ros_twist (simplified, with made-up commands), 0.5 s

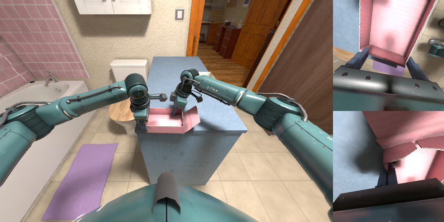R 558 -35 879, 1 29 -96, -100 2 -1, 1. L 483 94 907, 26 0 -97, -97 1 -26, 96. Base. Head 0 42. Camera 110 0 1290, 75 0 -67, 0 -100 0

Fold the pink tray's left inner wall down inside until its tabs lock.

right_twist: {linear: {x: 0.000, y: 0.000, z: 0.006}, angular: {x: 0.00, y: 0.01, z: -0.01}}
right_gripper: {position: 0.013}
left_twist: {linear: {x: 0.000, y: 0.000, z: 0.000}, angular: {x: 0.01, y: 0.00, z: -0.01}}
left_gripper: {position: 0.096}
cmd_vel: {linear: {x: 0.000, y: 0.000}, angular: {z: 0.000}}
head: {pan: 0.00, tilt: 0.00}
